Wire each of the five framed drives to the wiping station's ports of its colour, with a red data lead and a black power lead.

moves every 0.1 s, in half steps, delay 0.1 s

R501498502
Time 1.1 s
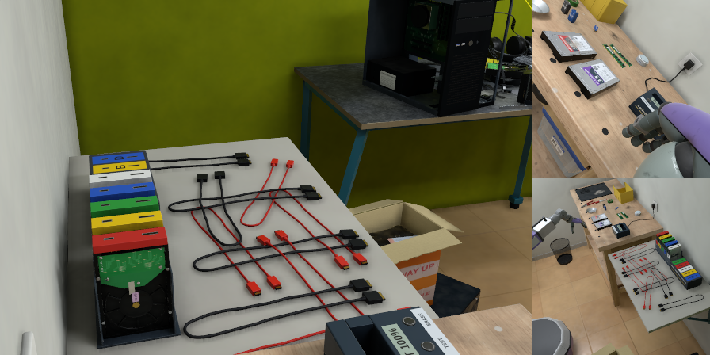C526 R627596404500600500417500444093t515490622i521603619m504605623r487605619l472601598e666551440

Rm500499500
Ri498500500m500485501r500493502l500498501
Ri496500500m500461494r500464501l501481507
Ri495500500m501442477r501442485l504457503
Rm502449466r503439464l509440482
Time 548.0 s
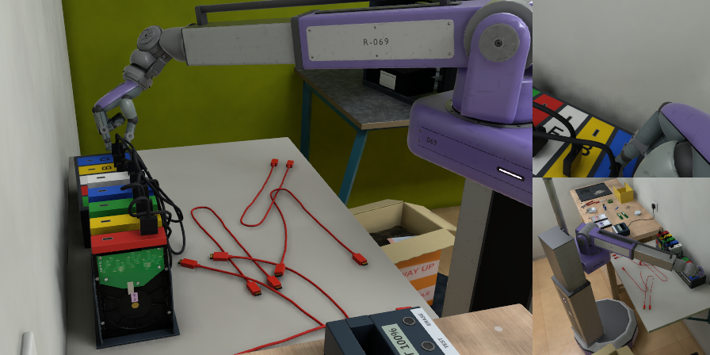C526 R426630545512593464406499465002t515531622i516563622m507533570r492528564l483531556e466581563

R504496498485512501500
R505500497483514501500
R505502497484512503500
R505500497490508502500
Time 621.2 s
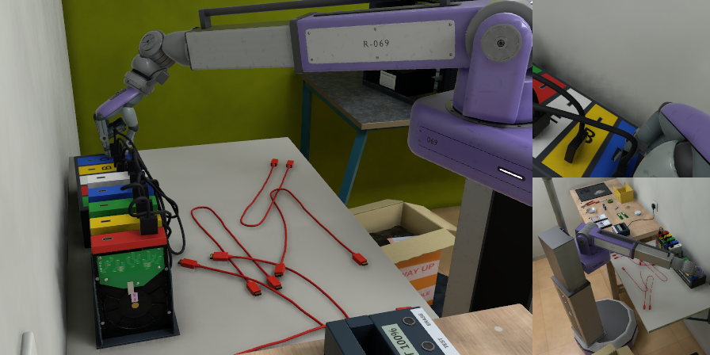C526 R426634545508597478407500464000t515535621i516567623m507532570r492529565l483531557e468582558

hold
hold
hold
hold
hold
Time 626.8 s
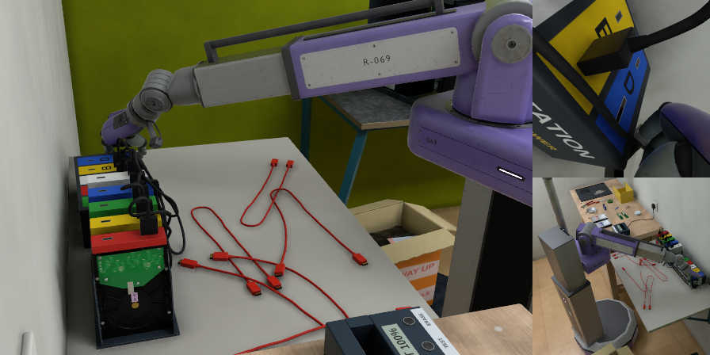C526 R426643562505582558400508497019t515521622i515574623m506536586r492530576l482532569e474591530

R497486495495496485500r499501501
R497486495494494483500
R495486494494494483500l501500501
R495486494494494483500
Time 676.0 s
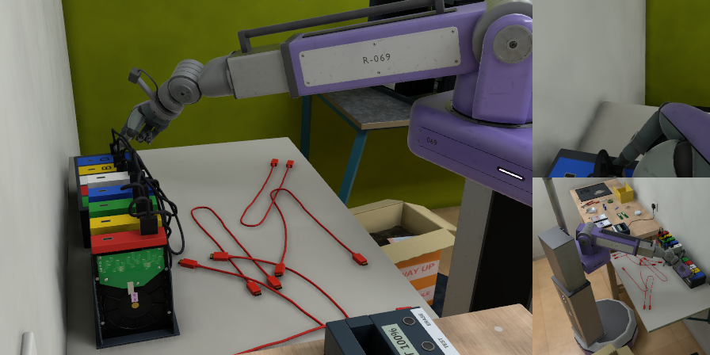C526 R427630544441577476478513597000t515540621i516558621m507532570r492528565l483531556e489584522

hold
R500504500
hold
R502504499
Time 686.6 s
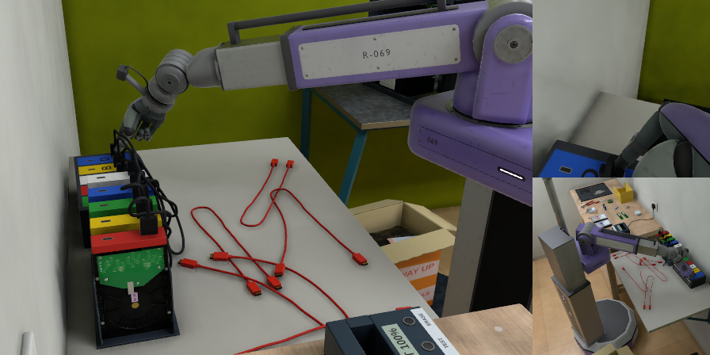C526 R427631545451583474477516596000t515539622i517556621m507532570r492528565l483531556e484581524

R500506500499500503500
hold
hold
R497504499502500495500t507535480i506471486
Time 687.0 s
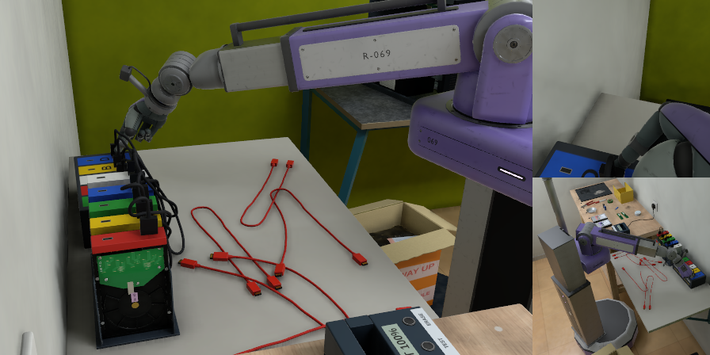C526 R427631545449582474476516596000t515539622i517556621m507532570r492528565l483531556e486582524

R497504499504500489500t506533482i505473487
R496504500507500481500t506531484i505475489
R496502500509500476500t505530485i504477490
R495502498509500472500t505529486i504478491
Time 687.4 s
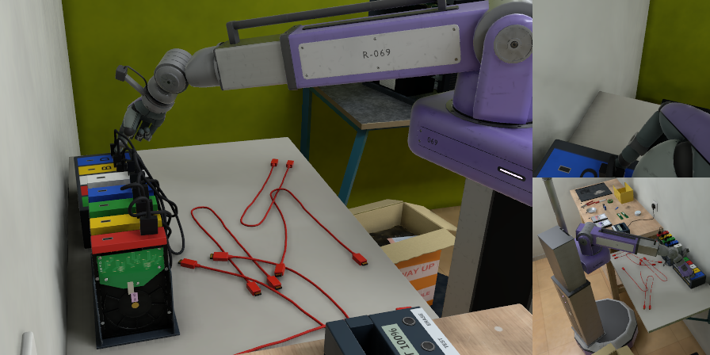C526 R427631545452584475477516596000t515539622i517556621m507532570r492528565l483531556e483581524

R495504498510500469500t505528486i504479491
R496504500510500469500t504527487
R495504498509500472500i504479492
R497504499508500474500t502527487
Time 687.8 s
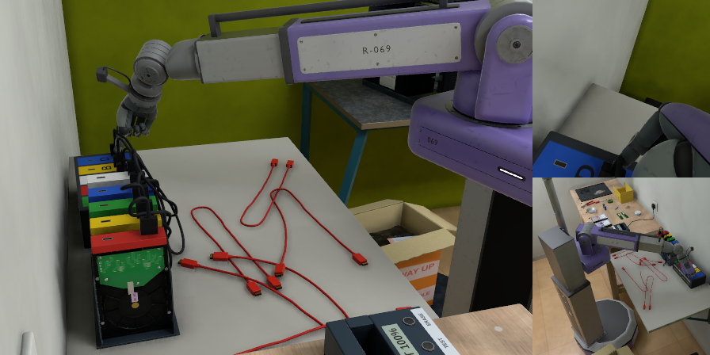C526 R427631545471594481480514597000t516539622i517557621m507532570r492528565l483531556e474577521

R497504499508500479500
R500506500506500484500i504479491
hold
R503506501501500497500
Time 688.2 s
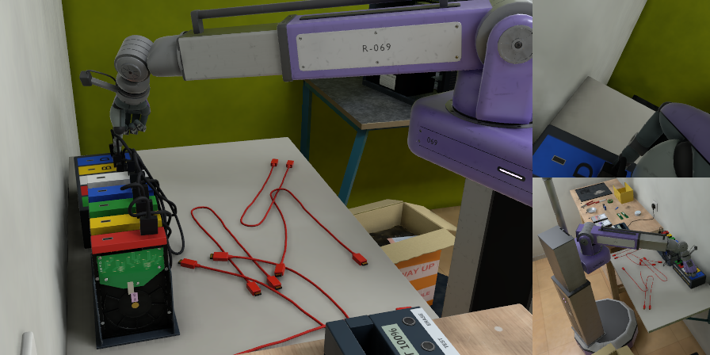C526 R426631544484598485482512598000t516539623i517556621m507532570r492528565l483531556e467575520

hold
hold
R503506501499496498500t504536480i506469485
R503504501499492498500t506542474i508464479
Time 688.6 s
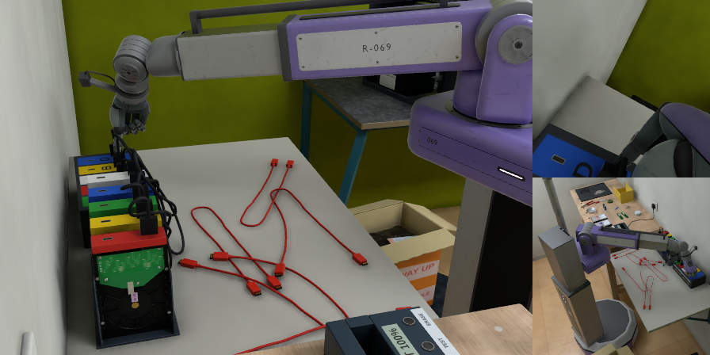C526 R426631544485598485482512598000t516539623i517556621m507532570r492528565l483531556e467575520

R504506503501490497500i508463478
R504506503502492499500t506542473
R505508502
hold
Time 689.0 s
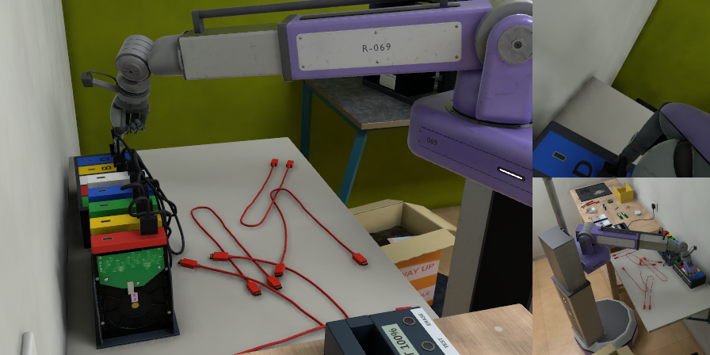C526 R427631545486598485476512596000t516539623i517556621m507532570r492528565l483531556e468575520

R505510502
R504512503499500498500
R501514502
R500514500
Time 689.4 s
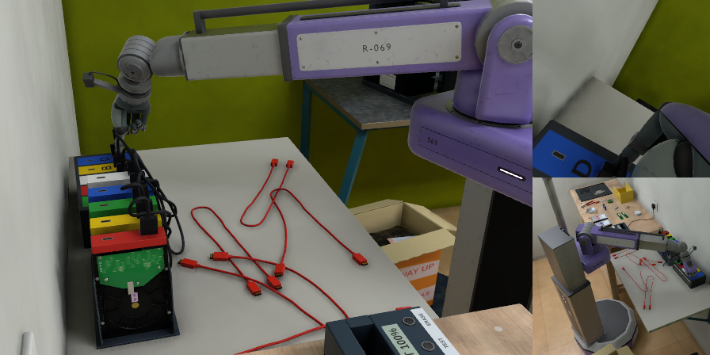C526 R427631545485598484476512596000t516539623i517556621m507532570r492528565l483531556e468576521

hold
R504516500
hold
R503516501
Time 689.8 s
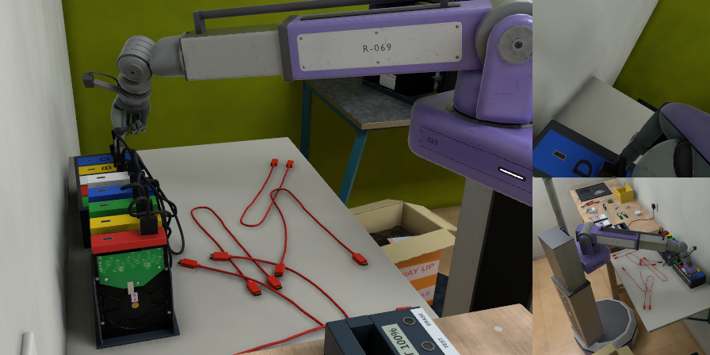C526 R427631545485598484476512596000t516539623i517556621m507532570r492528565l483531556e468576521

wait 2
Rt506544471i508462477
R505518502t507545469i509461475
R503520501
R500522500
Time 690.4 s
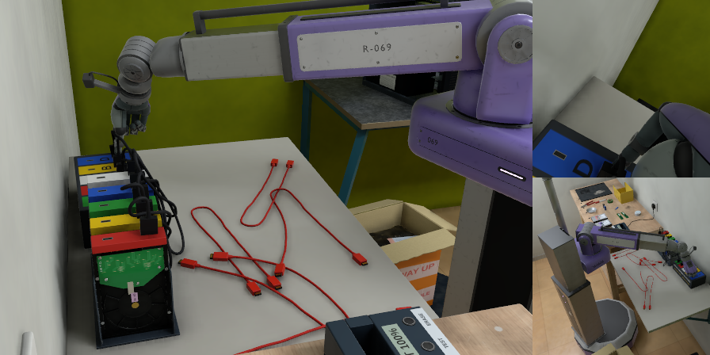C526 R427631545485598484476512596000t516539623i517555621m507532570r492528565l483531556e468576521

R503522501
R505524502
hold
R503524501
hold
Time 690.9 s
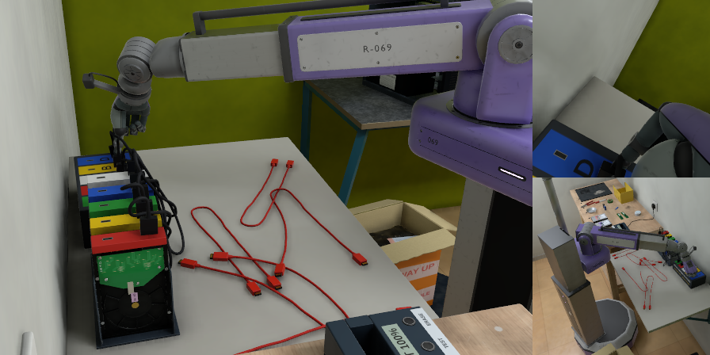C526 R427631544485598484476512596000t517539623i517555621m507532570r492528565l483531556e468576521

R505526502
R505524502
R504520503
hold
hold
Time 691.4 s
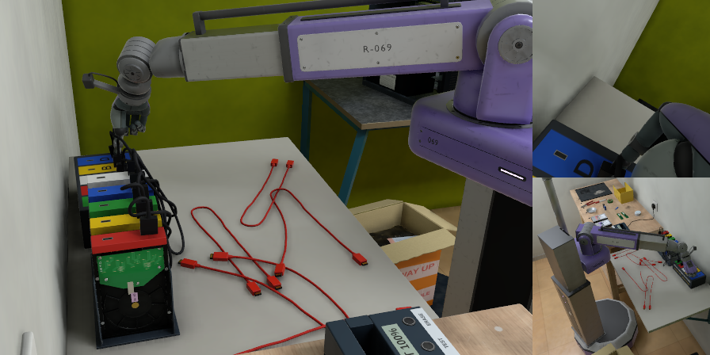C526 R426631545485598484476512596000t517539623i517555621m507532570r492528565l483531556e468576521

R503516501
R503510501t506544471i508462477
R503506501
R501500502
R501500502t506543472i508463477
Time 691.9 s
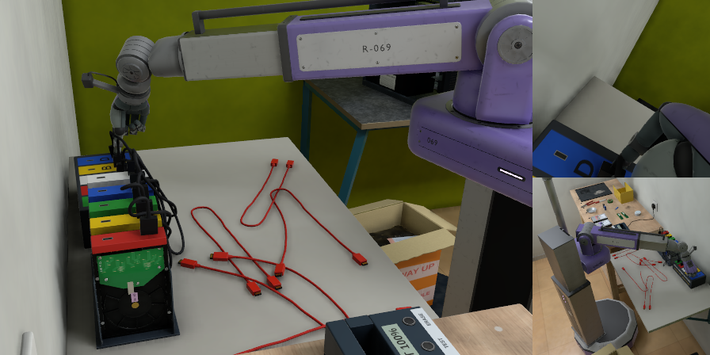C526 R426631544486598484476512596000t516539623i517556621m507532570r492528565l483531556e468576521

R501500502500500500500
R503500501499500503500
R503500501498500505500
R503502501497500508500
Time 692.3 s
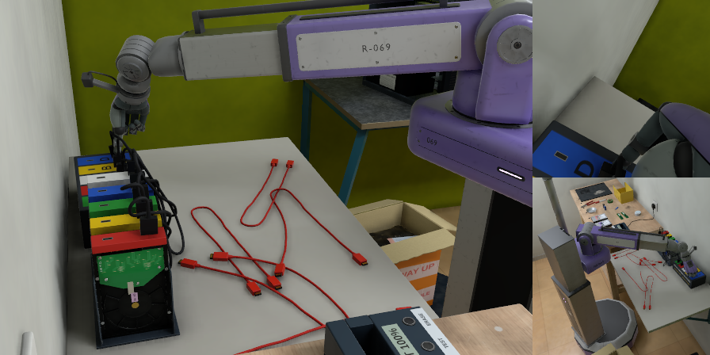C526 R426631544485598484476512596000t516539623i517556621m507532570r492528565l483531556e468576521

R504502503498500510500
R505504502497500512500
R505504502496500515500
R506506504496500515500t507542473i508463479
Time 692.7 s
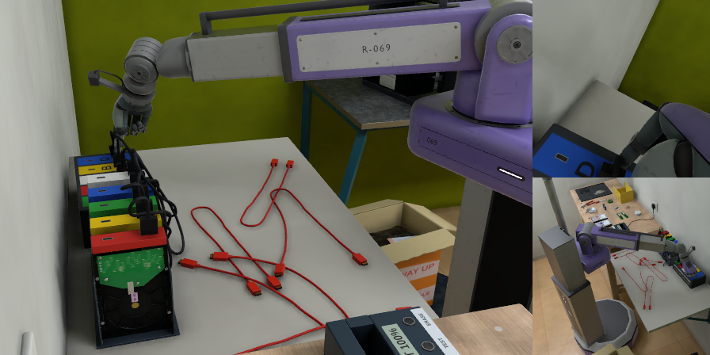C526 R426631544479596482475512596000t515539623i517556621m507532570r492528565l483531556e471576521

R506508504497500512500
R505508502497500508500
hold
hold
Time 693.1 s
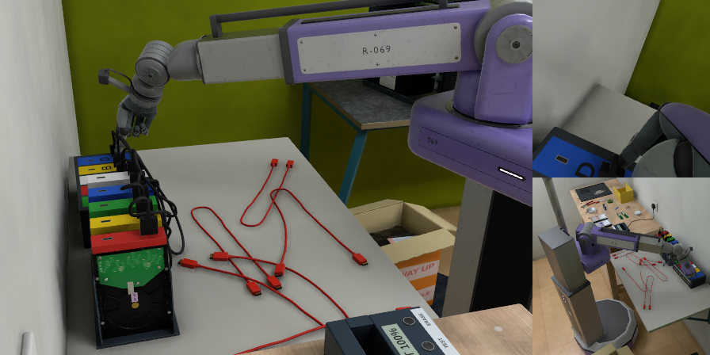C526 R427631545471593480474513596000t516539623i517556621m507532570r492528565l483531556e476578522

Rt507544471i508461476
R504508503t508545470i509460475
R505508502
R505508502
hold
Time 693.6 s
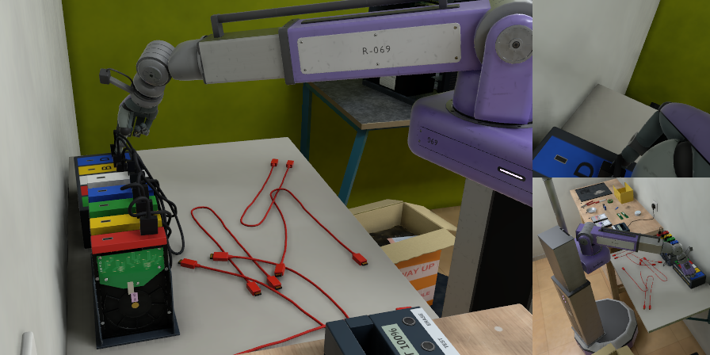C526 R427631545471593479474513596000t516539623i517556621m507532570r492528565l483531556e476578523

R504510503
R504514503
R505516502
R504516503t506545469
R501518502i509459474
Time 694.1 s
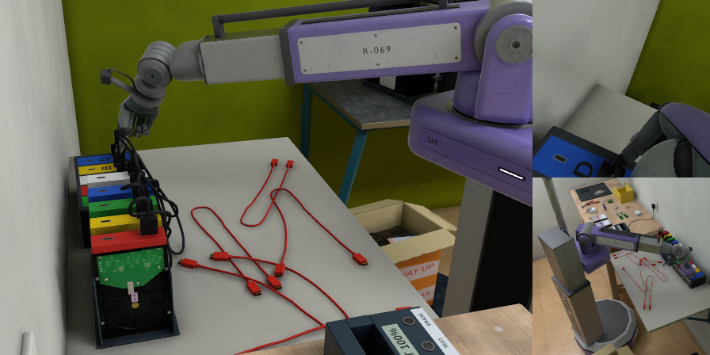C526 R428631545470593479473513596000t517540623i517556621m507532570r492528565l483531556e477578523

R501518502
hold
R501518502
hold
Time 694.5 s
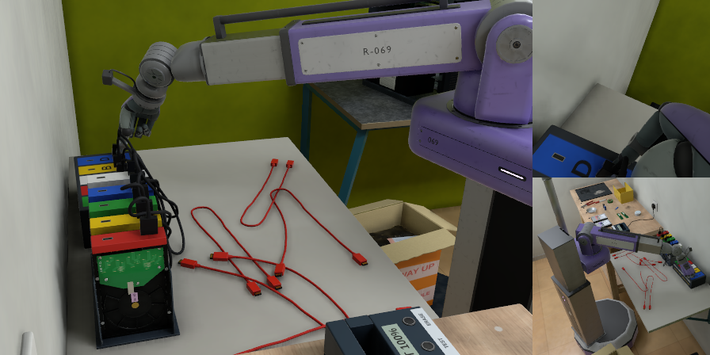C526 R428632545470593479473513596000t517539623i517556621m507532570r492528565l483531556e477579523

hold
R498520501t506546468i509458473
hold
R498522501
R496522500
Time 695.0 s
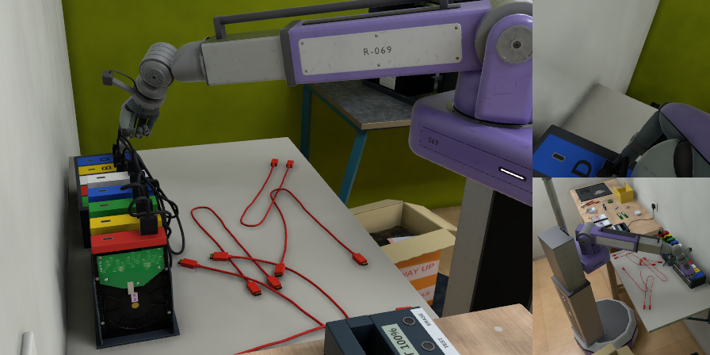C526 R428632545470593479473513596000t517540623i517556621m507532570r492528565l483531556e477579523

R496524500
hold
R499522503
hold
R501522502
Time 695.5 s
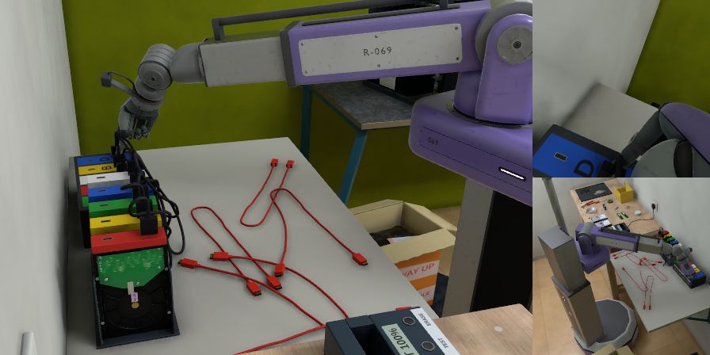C526 R427633545470593479473512596000t517539623i517556621m507532570r492528565l483531556e477579523

hold
R501520502
R499518503
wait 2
R501512502t506544471i508461476
R500508500t505542473i507463478
